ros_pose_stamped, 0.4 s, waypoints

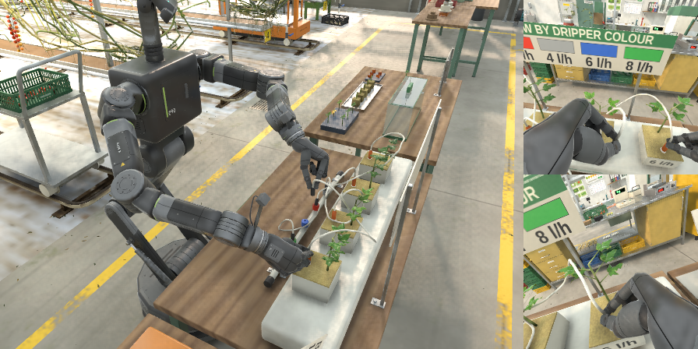R 708 -314 178, 31 75 -58, 91 -42 -6, 0, tips 16 38 125, 17 49 125, 7 45 63, -10 43 56, -22 42 51. L 651 -148 275, 24 -59 -77, -93 -38 1, 0, tips 15 -36 125, 17 -53 126, 6 -44 68, -10 -41 61, -22 -40 55. Base. Camera 953 -1012 917, -40 73 -56, 88 47 -1
right_pose: {position: {x: 0.7082, y: -0.3142, z: 0.1785}, orientation: {x: -0.757, y: -0.467, z: -0.370, w: 0.268}}
right_gripper: {position: 0.0000}
right_thumb: {thumb_x: 0.0163, thumb_y: 0.0376, thumb_z: 0.1250}
right_index: {index_x: 0.0174, index_y: 0.0494, index_z: 0.1251}
right_middle: {middle_x: 0.0066, middle_y: 0.0447, middle_z: 0.0632}
right_ring: {ring_x: -0.0099, ring_y: 0.0427, ring_z: 0.0559}
right_little: {little_x: -0.0218, little_y: 0.0419, little_z: 0.0512}
left_pose: {position: {x: 0.6513, y: -0.1481, z: 0.2750}, orientation: {x: 0.782, y: -0.523, z: 0.281, w: 0.191}}
left_gripper: {position: 0.0000}
left_thumb: {thumb_x: 0.0147, thumb_y: -0.0361, thumb_z: 0.1250}
left_index: {index_x: 0.0170, index_y: -0.0533, index_z: 0.1262}
left_middle: {middle_x: 0.0065, middle_y: -0.0439, middle_z: 0.0680}
left_ring: {ring_x: -0.0097, ring_y: -0.0408, ring_z: 0.0610}
left_little: {little_x: -0.0217, little_y: -0.0399, little_z: 0.0551}
base: {forward: 0.0000, left: 0.0000, turn_left: 0.000}

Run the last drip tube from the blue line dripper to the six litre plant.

right_pose: {position: {x: 0.7066, y: -0.3156, z: 0.1635}, orientation: {x: -0.760, y: -0.468, z: -0.363, w: 0.267}}
right_thumb: {thumb_x: 0.0185, thumb_y: 0.0688, thumb_z: 0.1109}
right_index: {index_x: 0.0223, index_y: 0.0228, index_z: 0.1107}
right_middle: {middle_x: 0.0066, middle_y: 0.0447, middle_z: 0.0637}
right_ring: {ring_x: -0.0101, ring_y: 0.0430, ring_z: 0.0564}
right_little: {little_x: -0.0214, little_y: 0.0419, little_z: 0.0513}
left_pose: {position: {x: 0.6520, y: -0.1487, z: 0.2744}, orientation: {x: 0.782, y: -0.523, z: 0.280, w: 0.192}}
left_thumb: {thumb_x: 0.0154, thumb_y: -0.0463, thumb_z: 0.1220}
left_index: {index_x: 0.0176, index_y: -0.0437, index_z: 0.1231}
left_middle: {middle_x: 0.0065, middle_y: -0.0439, middle_z: 0.0686}
left_ring: {ring_x: -0.0097, ring_y: -0.0409, ring_z: 0.0609}
left_little: {little_x: -0.0214, little_y: -0.0399, little_z: 0.0549}
